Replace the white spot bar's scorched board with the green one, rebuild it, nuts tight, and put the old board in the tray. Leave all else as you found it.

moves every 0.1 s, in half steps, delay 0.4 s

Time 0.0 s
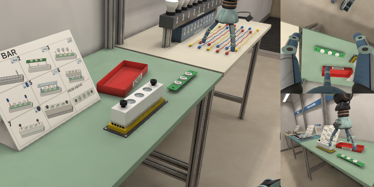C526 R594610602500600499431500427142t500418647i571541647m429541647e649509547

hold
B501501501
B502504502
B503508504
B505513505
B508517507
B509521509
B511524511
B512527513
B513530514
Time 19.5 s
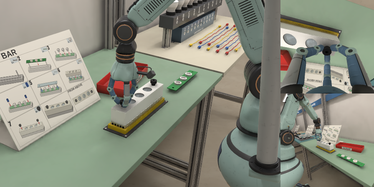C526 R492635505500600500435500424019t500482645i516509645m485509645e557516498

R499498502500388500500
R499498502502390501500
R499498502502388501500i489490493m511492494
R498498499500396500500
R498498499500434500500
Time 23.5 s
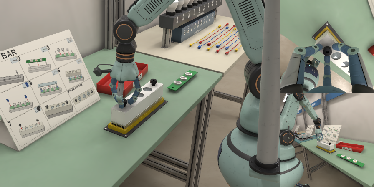C526 R492635505500600500531500595031t500476646i521512646m480512646e557516498

R500500500500564500500t500511500i490494500m510494500
R500500500500514500500t500511500m510494500
R500500500500456500500t500501500i499500499m501499499
R500502500500412500500t500503497i495497496m507496495
R500502500500390500500t500508494i489493492m513493491
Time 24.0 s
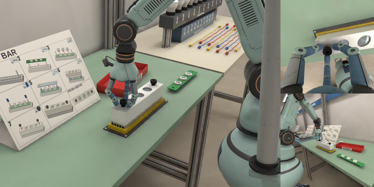C526 R492635505500600500597500522030t500477646i520512646m480511647e557516498

R500500500502388501500t500511493i486490491m517492490
R499498502502388501500t500510495m516493491
R499498502500388500500i488491493
R497498500501390498500m515494492
R498498499500390500500i488491493
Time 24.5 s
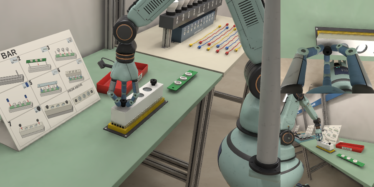C526 R492635505500600499578500562020t500482646i516510646m484508646e557516498

R498498499500388500500
R498498499500388500500
R498498499500390500500
R498498499500388500500
R498498499501388498500i488490493m516495492
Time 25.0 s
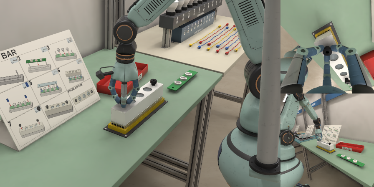C526 R492635505500600500486500599019t500483645i515510645m484508646e557516498

R498498499501390498500
R498498499500390500500
R500498497500388500500
R500498497501388498500
R500498497501388498500
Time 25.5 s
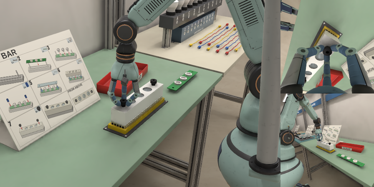C526 R492635505500600500407500537019t500483645i516509645m484508646e557516498

R501498498500390500500
R501498498500388500500
R501498498501390498500
R500498500501388498500
R500498500500390500500
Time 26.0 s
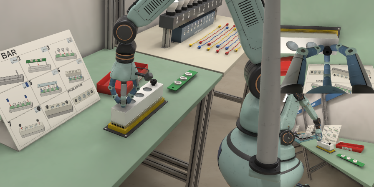C526 R492635505500600501420500440019t500482646i516509645m485508646e557516498

R502498501500390500500
R502498501500388500500
R502498501501386498500
R502498501501388498500
R502498501500398500500
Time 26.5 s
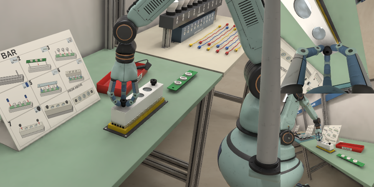C526 R492635505500600500512500401019t500482645i516509646m485509646e557516498

R500498503500436500500
R499498502500476500500
hold
hold
R500498503502496501500t500506498i492494496m509496496
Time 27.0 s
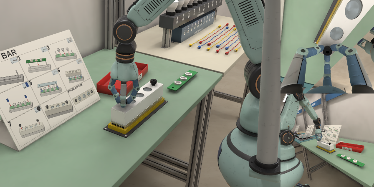C526 R492635505500600500591500458019t500482645i516509646m485509646e557516498

R500498503502494501500t500502499i497498499m503499499
R502498501500500500500t500499500i501501500m499501500
R500498500500514500500t500497500i503501500m498502500
R500500500500552500500i503501500
R500500500499590502500
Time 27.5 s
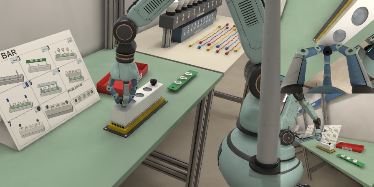C526 R492635505500600500595500469020t500482646i516509646m485509646e557516498

R500500500499608502500
R500500500500610500500t500499500m498501500
R500500500500610500500t500498500i501501500
R500500500500612500500m498501500
R500500500499612502500m498501500
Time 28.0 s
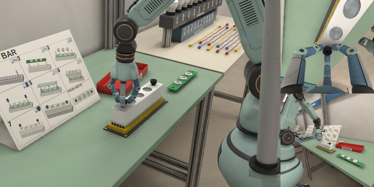C526 R492635505500600500579500438026t500479646i519510646m482510646e557515498

R500500500499612502500t500499500
R500500500498612499500t500499501
R500500500498612499500
R500500500500610500500i500501500
R500500500500612503500
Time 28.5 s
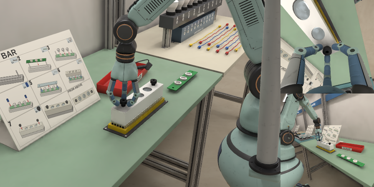C526 R492635505500600500487500401030t500477646i520511646m480512646e557515498

R500500500499612502500
R500500500500610500500
R500500500500612500500
R500500500499612502500
R500500500499612502500
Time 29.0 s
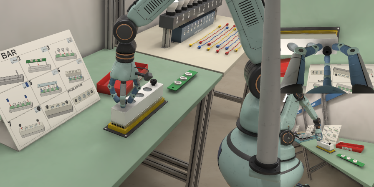C526 R492635505500600500408500461031t500476647i520512646m479512646e557515498

R500500500500610500500
R500500500500610500500
R500500500499610502500
R500500500499612502500
R500500500500610500500
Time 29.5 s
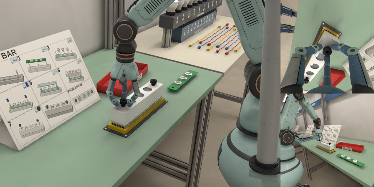C526 R492635505500600500420500560031t500476647i520512646m479512646e557515498

R500500500500610500500
R500500500499610502500
R500500500499612502500
R500500500500612500500
R500500500500610500500
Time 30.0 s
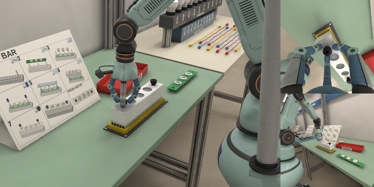C526 R492635505500600500511500599031t500476647i520512646m479512646e557516498

R500500500500604500500t500507500i496497501m504497501
R500500500500566500500t500513500i491494501m509494501
R500500500500514500500i490494500m510494500
R500500500500456500500t500502499i498499499m502499499
R503500500501412498500t500505495i493496494m506497495
